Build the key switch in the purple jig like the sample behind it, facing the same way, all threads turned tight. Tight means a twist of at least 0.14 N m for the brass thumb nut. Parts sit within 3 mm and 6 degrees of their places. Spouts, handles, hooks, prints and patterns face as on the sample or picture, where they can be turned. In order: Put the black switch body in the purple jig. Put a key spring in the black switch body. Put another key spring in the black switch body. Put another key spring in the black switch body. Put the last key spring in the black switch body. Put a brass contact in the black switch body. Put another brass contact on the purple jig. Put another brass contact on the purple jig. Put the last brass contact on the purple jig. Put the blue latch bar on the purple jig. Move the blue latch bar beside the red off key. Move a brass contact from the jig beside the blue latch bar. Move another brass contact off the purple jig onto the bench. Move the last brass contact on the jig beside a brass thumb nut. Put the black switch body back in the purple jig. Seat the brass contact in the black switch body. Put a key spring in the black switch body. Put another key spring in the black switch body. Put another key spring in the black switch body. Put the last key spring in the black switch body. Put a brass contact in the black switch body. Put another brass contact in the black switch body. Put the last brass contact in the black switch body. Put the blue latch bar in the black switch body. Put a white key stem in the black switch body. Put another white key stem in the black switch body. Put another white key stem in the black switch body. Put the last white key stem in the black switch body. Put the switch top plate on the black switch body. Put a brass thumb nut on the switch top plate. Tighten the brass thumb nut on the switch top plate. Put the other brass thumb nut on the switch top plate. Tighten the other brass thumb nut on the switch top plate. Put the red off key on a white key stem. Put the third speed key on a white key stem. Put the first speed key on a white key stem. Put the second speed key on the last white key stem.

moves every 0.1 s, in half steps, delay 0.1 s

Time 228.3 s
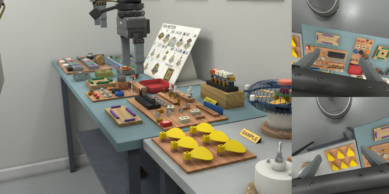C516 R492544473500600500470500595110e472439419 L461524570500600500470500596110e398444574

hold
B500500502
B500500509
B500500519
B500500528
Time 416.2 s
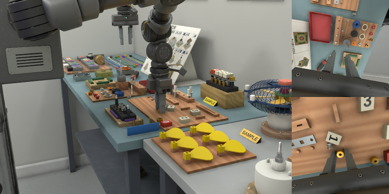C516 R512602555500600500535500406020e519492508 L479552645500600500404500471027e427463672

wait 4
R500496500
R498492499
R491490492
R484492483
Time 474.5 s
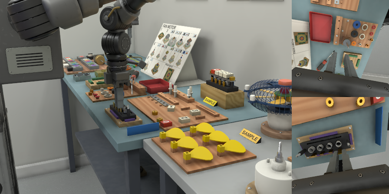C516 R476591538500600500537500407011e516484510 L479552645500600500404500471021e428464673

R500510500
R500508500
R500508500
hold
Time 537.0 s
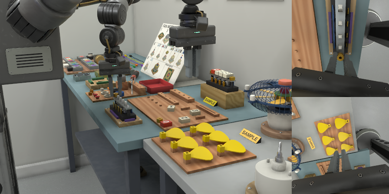C516 R530552478500600500407500464008e503465425 L472588566500600500400500497019e486493619

L500502500502628501500
L500502500502628501500
L500502500500630500500e500498500
L500502500499630502500
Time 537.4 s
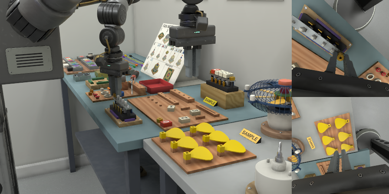C516 R530552478500600500407500464008e503464425 L471588566500600500435500576019e486493618

L500502500501622503500
L500502500500580500500
L500502500500534500500
hold
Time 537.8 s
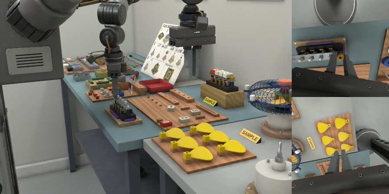C516 R530552478500600500407500464008e503465425 L471588566500600500497500600019e486492619

hold
L500502500500500500500
L500502500500500500510
L500502500500500500505
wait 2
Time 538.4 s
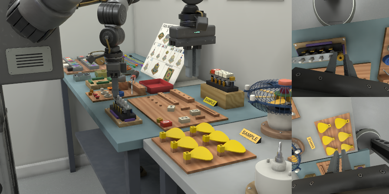C516 R530552478500600500407500464008e503465425 L471588566500600500499500600021e486493618

L500498500500494500500
L500488500500474500500
L500478500500448500500
L500482500500414500500e496478500
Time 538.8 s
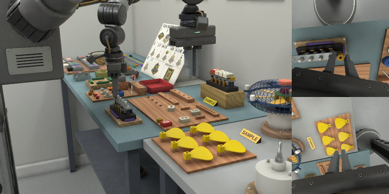C516 R530552478500600500407500464008e503465425 L472588566500600500492500600024e486492619

L499492502500388500500e497486501
L500500500500376500500e499496497
L500500500500372500500
L500500500500370500500
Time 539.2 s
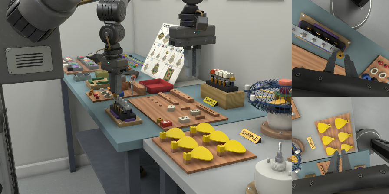C516 R530552478500600500407500464008e503464425 L472586566500600500430500571024e485489619

L500500500500372500500
L498500499500370500500e500498500
L498500499501372498500
L500500500501372498500
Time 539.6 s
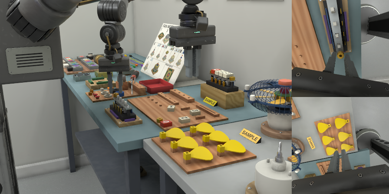C516 R530552478500600500407500464008e503464425 L472586566499600500401499490024e485490619

L500500500500372500500
L499500502500370500500e499498502
L499500502500370500500
L500500500500372500500
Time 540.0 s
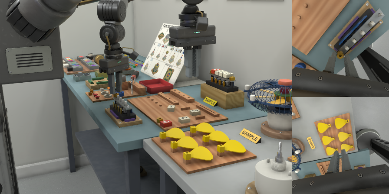C516 R530552478500600500407500464008e503464425 L472586566500600500446500416024e485490619

L500500500500370500500
L500500500500370500500e499496497
L500500500500372500500
L500500500502372501500
